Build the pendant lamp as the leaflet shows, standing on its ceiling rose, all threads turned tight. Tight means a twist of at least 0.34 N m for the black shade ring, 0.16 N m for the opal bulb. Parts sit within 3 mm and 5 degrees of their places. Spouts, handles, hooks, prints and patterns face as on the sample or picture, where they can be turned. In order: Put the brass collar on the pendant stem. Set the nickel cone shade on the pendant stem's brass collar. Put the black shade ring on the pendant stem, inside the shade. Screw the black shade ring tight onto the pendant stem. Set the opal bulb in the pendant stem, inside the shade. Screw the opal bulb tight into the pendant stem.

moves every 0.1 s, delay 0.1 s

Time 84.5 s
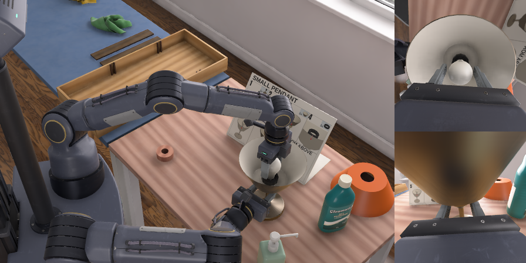C544 R555805503565503576576501435044e509745406 L554786501500600500554500584065e478705495

L499499500500439500500
L499500500500438500500e501508491
L498499500500439500500
L498499500500438500500
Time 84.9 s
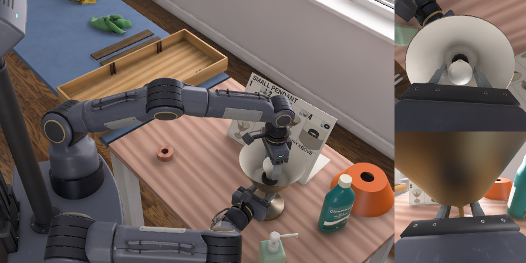C544 R555805503565503576576501435044e509745406 L554786501500600500471500596065e478707491

L499499501500439499500e502508491
L499500500500438499500
L499500500500439500500
L499499501499440500500
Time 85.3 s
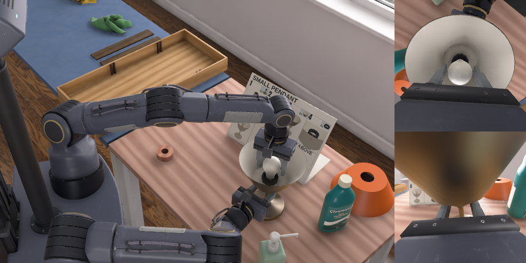C544 R555805503565503576576501435044e509745406 L554786501500600500408500538065e478710487

L499499501499439500500e502510493
L498499500500439500500
L499499499500438500500
L499499500500440500500
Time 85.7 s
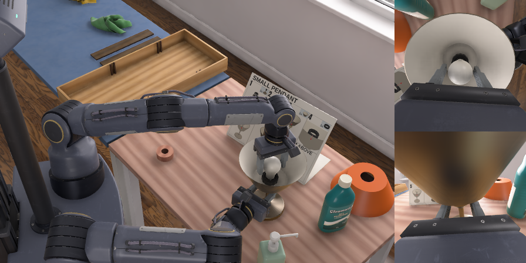C544 R555805503565503576576501435044e509745406 L553786501500600500411500454065e478713484

L499500501500439500500
L499499501500439500500e501510494
L498499500500451500486
L498499500500475500500
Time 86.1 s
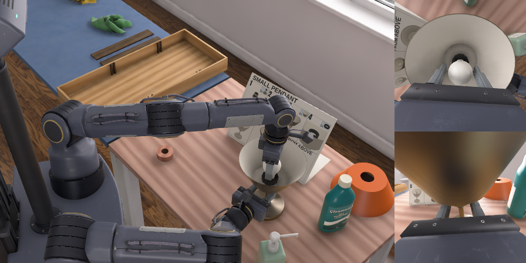C544 R555805503565503576576501435044e509745406 L554786501500600500487500401065e478716481

L499499500
hold
hold
L499499501500500500497
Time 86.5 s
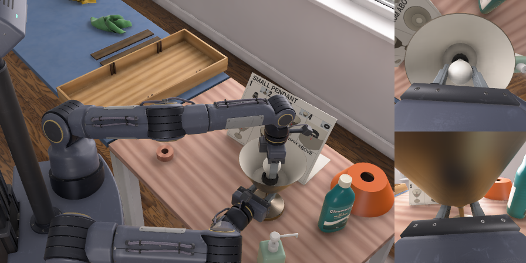C544 R555805503565503576576501435044e509745406 L554786501500600500499500400052e478716481

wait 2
L499500500500512500496
L499500500500534500509
L499500500500551500500
L499500501500557499500
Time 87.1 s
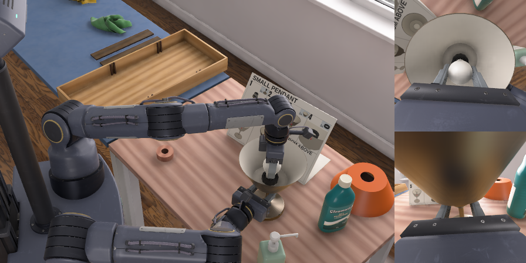C544 R555805503565503576576501435044e509745406 L554786501500600500478500402052e478715482

L498500501500559499500e500496505
L498500501500559500500
L499500500501557500500
L499500500500558500500
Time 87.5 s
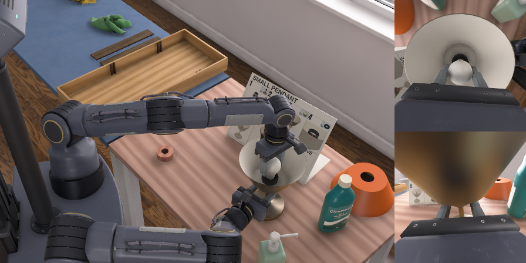C544 R555805503565503576576501435044e509745406 L554786501500600500414500449052e478713484

L499500500500559500500
L498501500500559499500e501496505
L498501500500559500500
L498501500500557500500
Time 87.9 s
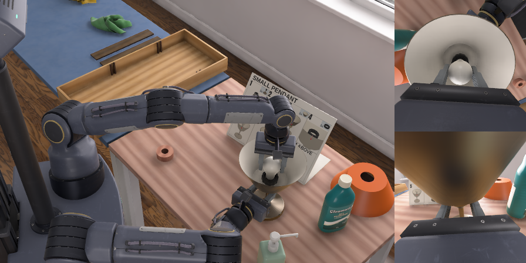C544 R555805503565503576576501435044e509745406 L554786501500600500408500539052e478710487

L498501500499557500500
L498501500499559500500
L498501500500559500500e502499508
L498501500500559500500
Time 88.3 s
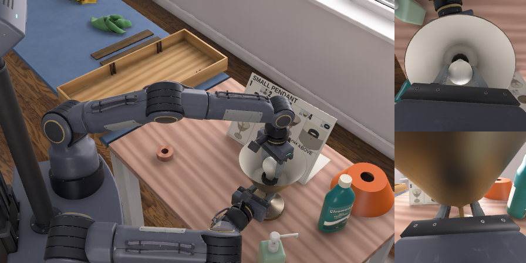C544 R555805503565503576576501435044e509745406 L554786501500600500456500590052e478708491

L498501500500557500500
L498501501500557500500
L498501501500558500500
L498501501500559500500e502499509
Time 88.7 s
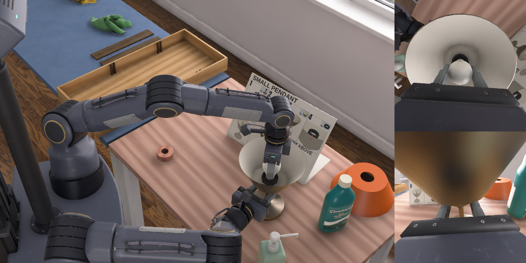C544 R555805503565503576576501435044e509745406 L554786501501600500535500594052e478706494

L498501501500558500500
L498502501500558500500
L498502501500558500500
L498502501500558500500
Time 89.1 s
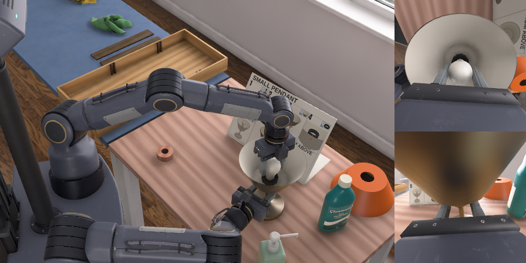C544 R555805503565503576576501435044e509745406 L554786501500600500593500537052e478705498

L498502501500558500500e502502509
L498502500500560500500
L497502497500561501500
L496502497501562501500
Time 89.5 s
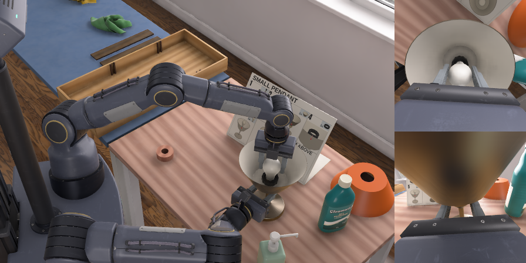C544 R555805503568503574574501432044e509745406 L554786502501600500592499460054e478704503

L496502498500550501500
L496502499500529500500
hold
hold
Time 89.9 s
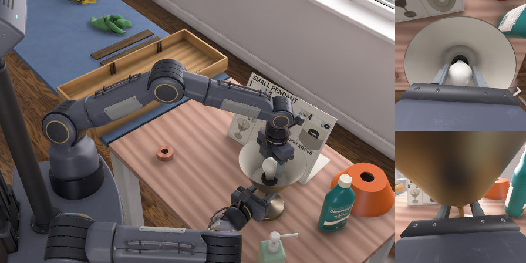C544 R555805503567503574574501433044e509745406 L554786501501600500551500414053e479704506

hold
R500499501500497500524 L496501499500502501516
hold
hold
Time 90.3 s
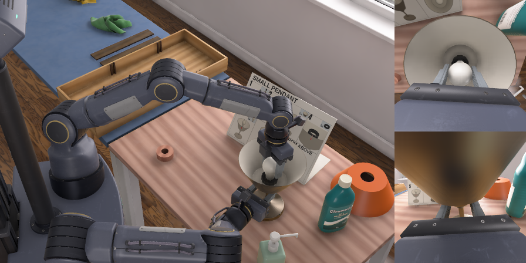C544 R555805503566503575575501434044e509745406 L554787501501600500549500413052e479704506

hold
hold
hold
R494499495 L499492501
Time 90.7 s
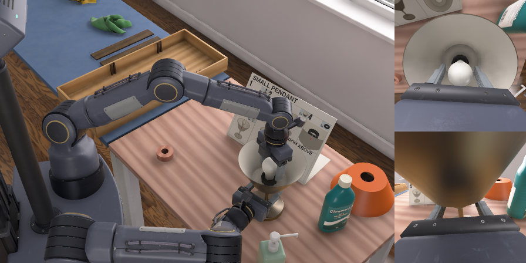C544 R556805503565503576576501435068e509745406 L553787501500600500548500412068e479704506

R486499485 L499480501
R478498475 L498464500
R472498467 L495451500e491485499
R470497465 L487451501e485477499
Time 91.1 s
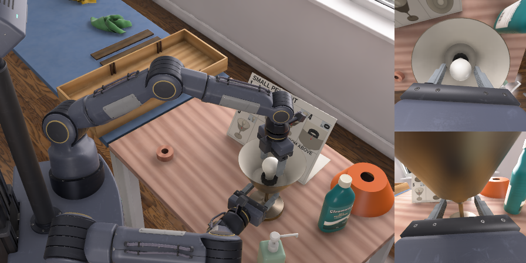C544 R551804498564503576576501435068e509744401 L553780501500600500548500412068e477702507

R470497465500500499500 L474460501e476468501
R474498471 L469474502e474468504
R481499479 L473485502e479477504
R489499487 L483493502e487487502
